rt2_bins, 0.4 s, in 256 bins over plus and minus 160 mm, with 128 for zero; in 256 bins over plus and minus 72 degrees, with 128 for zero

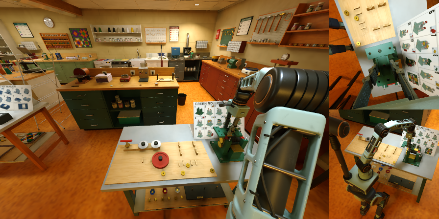R 543 -197 218, 1 0 -100, 99 15 1, 40. Base. Camera 10 143 678, 84 8 -54, 9 -100 0

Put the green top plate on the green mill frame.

0 134 101 123 128 128 129 206 128 128 128
